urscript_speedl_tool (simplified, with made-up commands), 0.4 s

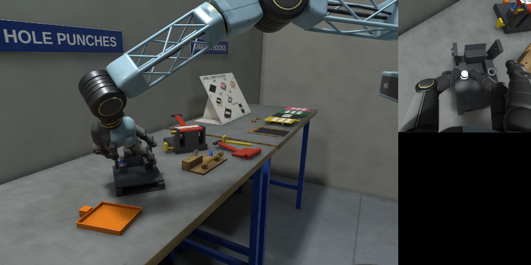R -240 283 790, -10 74 66, 98 -3 17, 16, tips 0 -21 176, 30 98 175, 0 19 178, -30 94 176. Base. Camera 378, 0 26 96, 100 1 0

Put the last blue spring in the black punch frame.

speedl(in_tool([0.094, 0.099, -0.056, -0.06, -0.12, 0.07]), a=5)
rq_move(214)
set_thumb([0.000, -0.010, 0.000])
set_index([0.000, 0.052, -0.033])
set_middle([0.000, 0.009, 0.000])
set_ring([0.000, 0.054, -0.031])
set_base([0.000, 0.000, 0.000])
